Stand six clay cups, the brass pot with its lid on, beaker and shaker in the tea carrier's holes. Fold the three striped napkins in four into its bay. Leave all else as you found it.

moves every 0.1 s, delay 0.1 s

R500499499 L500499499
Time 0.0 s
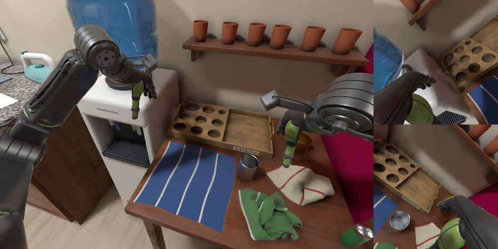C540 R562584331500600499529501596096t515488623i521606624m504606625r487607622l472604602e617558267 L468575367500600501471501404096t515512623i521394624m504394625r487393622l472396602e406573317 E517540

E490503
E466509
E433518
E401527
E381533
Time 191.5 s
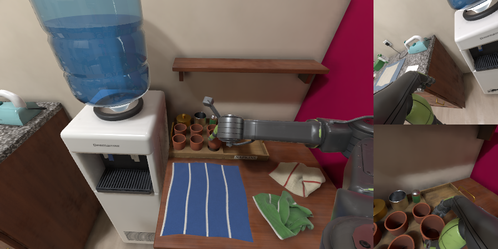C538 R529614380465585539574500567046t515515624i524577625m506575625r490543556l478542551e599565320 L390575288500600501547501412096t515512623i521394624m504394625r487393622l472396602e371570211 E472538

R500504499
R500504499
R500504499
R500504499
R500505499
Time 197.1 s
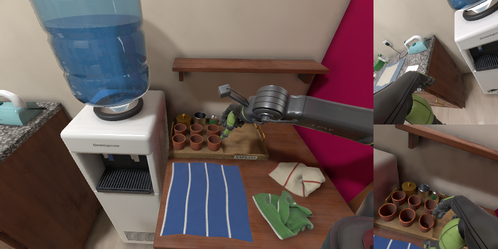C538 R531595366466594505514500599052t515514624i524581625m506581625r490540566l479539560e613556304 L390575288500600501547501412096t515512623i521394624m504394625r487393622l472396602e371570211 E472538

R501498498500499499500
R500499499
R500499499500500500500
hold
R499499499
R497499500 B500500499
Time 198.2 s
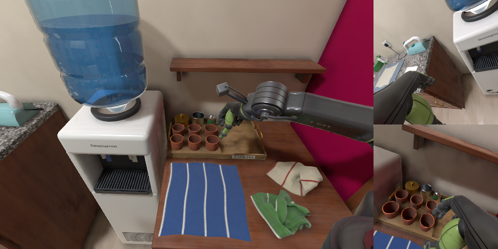C538 R527595366466594503510500600052t515513624i523580625m506580625r490540566l479539560e611557307 L390575288500600501547501412096t515512623i521394624m504394625r487393622l472396602e371570211 E472538

R484499501500498500500 B498496488
R483499501500497500500 B498496487
R481499501500497500500 B498496485
R479499501500497500500 B498496484
R477499501501497500500 B498495483
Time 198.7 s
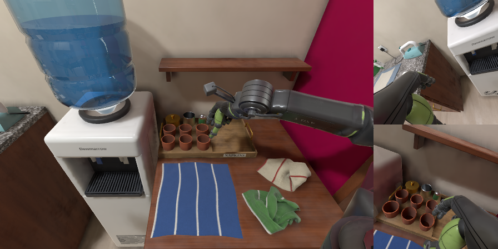C538 R518595367466594502505500600052t515513624i523580625m506580625r490540566l479539560e605559314 L390575288499600501547501412096t515512623i521394624m504394625r487393622l472396602e371570212 E472538

R476499501501496500500e485500516 B497495481
R475499500500496501500 B497494480
R473498500500496501500 B497494479
R472498499500495500500 B497494479
R471499500500495500500 B496494478
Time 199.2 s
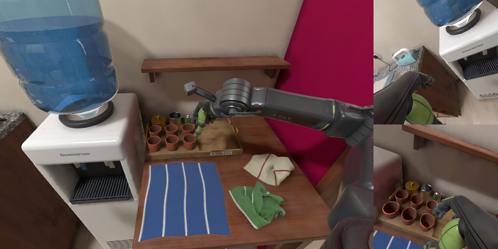C538 R504595368466594500498500600052t515513624i523580625m506580625r490540566l479539560e596559323 L390574288499600501547501412096t515512623i521394624m504394625r487393622l472396602e371570212 E472538

R469499498500496500500 B496493477
R469499498500496500500 B496493476
R470499498501495500500 B496493476
R469499497501495500500 B496493475
R468498496500495500500 B497493475
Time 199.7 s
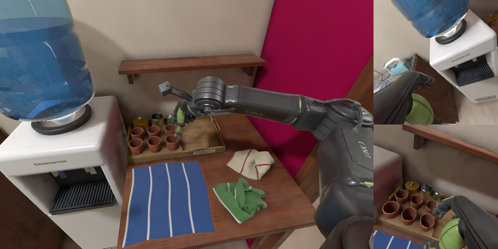C538 R488595367466594497489500599052t515513624i523580625m506580625r490540566l479539560e583561331 L390575288500600501547501412096t515512623i521394624m504394625r487393622l472396602e372570212 E472538

R468498495500495500500 B497493476
R468499495500495500500 B496493476
R470499495500495501500 B496493476
R471498494500495501500 B496493476
R471498494501495500500 B496493476
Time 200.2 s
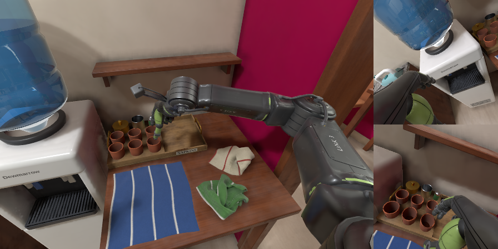C538 R471595365467594493480500598052t515513624i523580625m506580625r490540566l479539560e569561337 L390575288500600501547501412096t515512623i521394624m504394625r487393622l472396602e372570212 E472538

R471499494501496500500 B496494477
R472499493500496500500 B497494478
R473499492500496500500 B497494478
R475499493500496501500 B497494479
R477499493500496501500 B497495481
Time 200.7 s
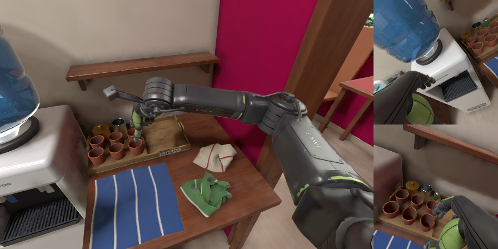C538 R455595361468594491472500596052t515513624i523580625m506580625r490540566l479539560e555562339 L390575288500600501547501412096t515512623i521394624m504394625r487393622l472396602e372570212 E472538

R479499493500496500500 B497495482
R480499493500497500500 B498495483
R482499493500497500500 B498495484
R483499494501497500500 B498496486
R485499494501497501500 B498496487
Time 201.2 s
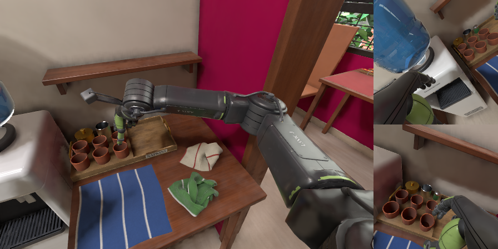C538 R444595358469594488466500594052t515513624i523580625m506580625r490540566l479539560e544561340 L390575288500600501547501412096t515512623i521394624m504394625r487393622l472396602e372570211 E472538

R488498494500498501500 B498497489
R490499495500498500500 B498497491
R492499496 B499498492
R494499497500499500500 B499498493
R496499499 B499499495
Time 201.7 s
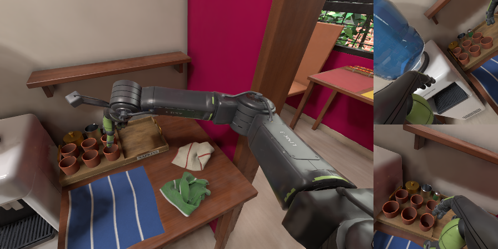C538 R437595355469594488462500593052t515513624i523580625m506580625r490540566l479539560e539561340 L390575288500600501547501412096t515512623i521394624m504394625r487393622l472396602e371570211 E472538

R498498498
R500498498
hold
hold
hold
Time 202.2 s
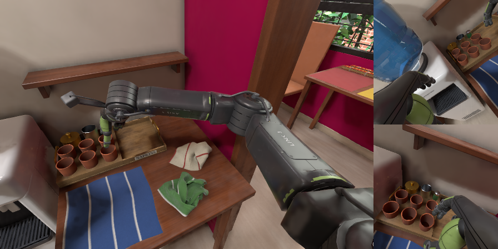C538 R436595355469594487462500592052t515513624i523580625m506580625r490540566l479539560e538561340 L390575288500600501547501412096t515512623i521394624m504394625r487393622l472396602e372570210 E472538

E503502
E521514
E548533
E571549
E574552
E555539
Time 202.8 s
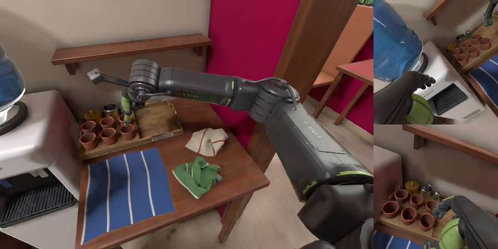C546 R462592367467594494481500598052t515513624i523580625m506580625r490540566l479539560e559559331 L404572310500600501528501404096t515512623i521394624m504394625r487393622l472396602e370567238 E484546

hold
hold
hold
hold
hold
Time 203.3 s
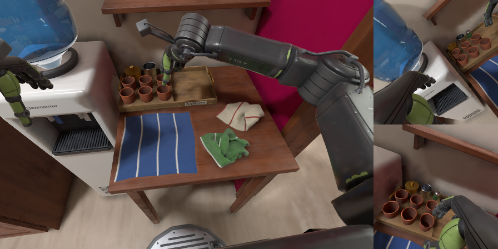C552 R482591372466594499496500600052t515513624i523580625m506580625r490540566l479539560e573557323 L416570324500600501514501401096t515512623i521394624m504394625r487393622l472396602e372566258 E492552

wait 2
Rt500498500i500503500m500497499
Rt500491501i498510501m499484492
Rt500486501i495517501m499469474
Rt500480499i493520498m500469457
Rt500484498i494513497m502482465
Rt500489498i496508498m501495478
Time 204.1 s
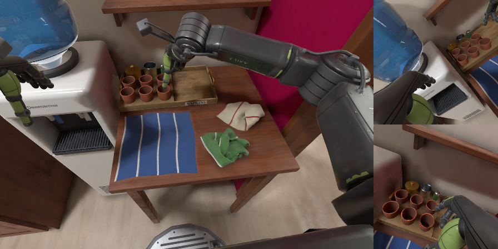C552 R482591372466594499496500600063t515495625i518601625m506545589r490540566l479539560e572557323 L416570324500600501514501401096t515512623i521394624m504394625r487393622l472396602e372566258 E492552

hold
Rm500500495
hold
hold
R499499497499500502500
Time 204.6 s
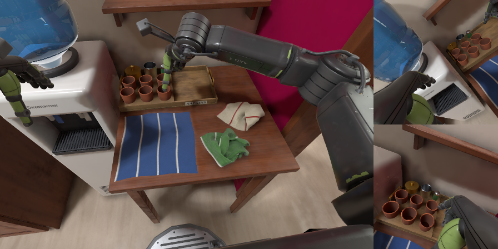C552 R482591372466594499496500600072t515488623i515604624m506544574r490540566l479539560e572557323 L416570324500600501514501401096t515512623i521394624m504394625r487393622l472396602e372566258 E492552

R497500494497500504500
R495501492495499505500e500501500
R492501490493499507500e501497500
R490500487491499510500e501498500
R488498484488499512500e503502499
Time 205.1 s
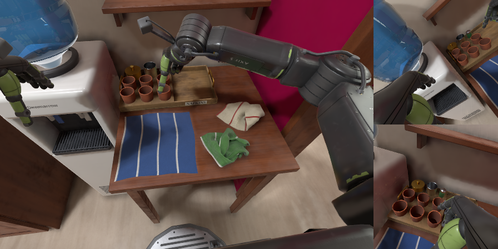C552 R478591367456589488494510599072t515488623i515604624m506544574r490540566l479539560e573557323 L416571324500600501514501401096t515512623i521394624m504394625r487393622l472396602e372566258 E492552

R486497481486500514500e503503499
R485495480485501516500e504501499
R484492479483501517500e504501499
R483487479480502519500e504499499
R483483479478503521500e504499499
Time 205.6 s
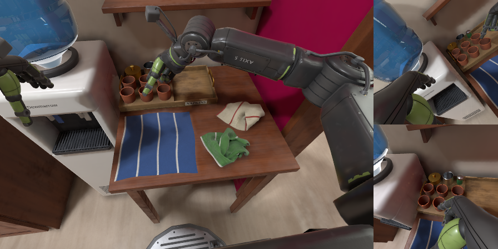C552 R468587356432565465489537592072t515488623i515604624m506544574r490540566l479539560e575557322 L416570324500600501514501401096t515512623i521394624m504394625r487393622l472396602e372566258 E492552

R484479480476504522500e506502498
R486475482474506523500e506504498
R488470487472507524500e506503498
R491467492470508524500e506502498
R494464498468510524500e506501498
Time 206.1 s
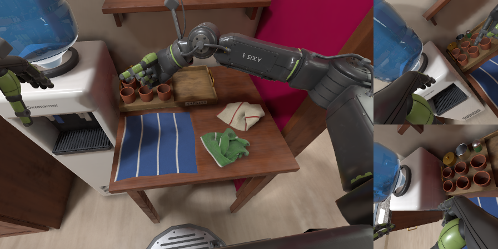C552 R459571348410509456475570566072t515488623i515604624m506544574r490540566l479539560e579558321 L416570324500600501514501401096t515512623i521394624m504394625r487393622l472396602e372566258 E492552

R497463505466512525500e506501498
R502464512464514525500e508502497
R507466520463515524500e507504497
R512470527462515524500e507503497
R517476533460516524500e507503497
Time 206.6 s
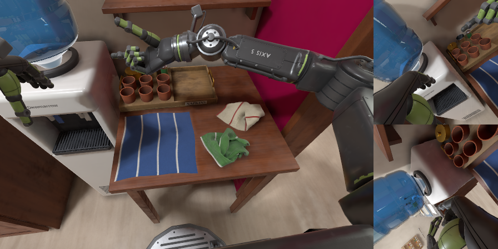C552 R460551358413450496451584521072t515488623i515604624m506544574r490540566l479539560e582558320 L416570324500600501514501401096t515512623i521394624m504394625r487393622l472396602e372566258 E492552

R521483536460517522500
R524489538459518521500
R526497538459518521500
R526503535459518520500
R520502529460517520500e500500500
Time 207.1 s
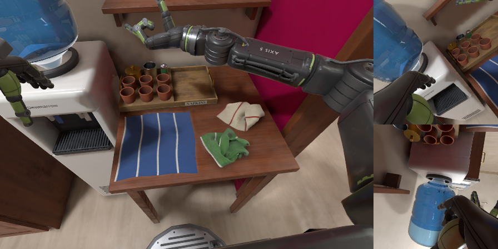C552 R474547381446446565422560485072t515488623i515604624m506544574r490540566l479539560e586558318 L416571324500600501514501401096t515512623i521394624m504394625r487393622l472396602e372566258 E492552

R510493519461515522500e493499503
R499489507461512522500e486497506
R492489497461510521500e483494507
R491506493461509516500e483499506
R495526493462509510500e484504505
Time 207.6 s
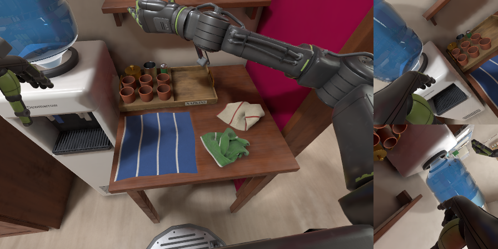C552 R475547387477495597403513478072t515488623i515604624m506544574r490540566l479539560e579557321 L416570324500600501514501401096t515512623i521394624m504394625r487393622l472396602e372566258 E492552

R499546494463508505500e488510503
R502558492465506501500e492515501
R503558487467505499500e493517500
R502554481468504497500e492515500
R500547477471502497500e492513500
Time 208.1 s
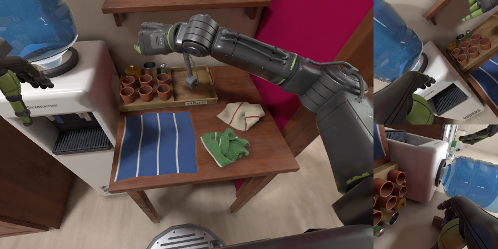C552 R475580379489560580401499487072t515488623i515604624m506544574r490540566l479539560e574564322 L416570324500600501514501401096t515512623i521394624m504394625r487393622l472396602e372566258 E492552

R501540475474501497500e493511500
R501534475477501497500e493510500
R501527476480500497500e493508500
R501523478483500497500e495509499
R502518481486500498500
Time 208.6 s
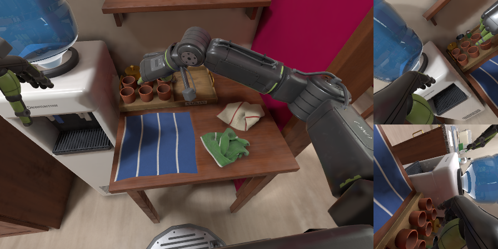C552 R475597367493584554401500488072t515488623i515604624m506544574r490540566l479539560e571569321 L416570324500600501514501401096t515512623i521394624m504394625r487393622l472396602e372566258 E492552

R501512484489499498500
R501507488492499499500
R501504492495500500500
R501501496498500500500
hold
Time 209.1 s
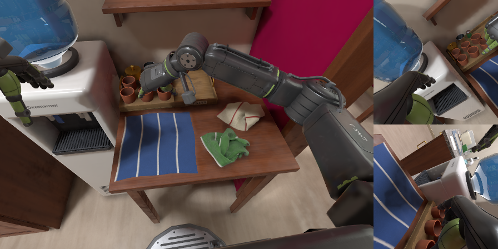C552 R475602361494591542401500487072t515488623i515604624m506544574r490540566l479539560e571571321 L416570324500600501514501401096t515512623i521394624m504394625r487393622l472396602e372566258 E492552

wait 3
R502499500
hold
hold
R502499499
hold
hold
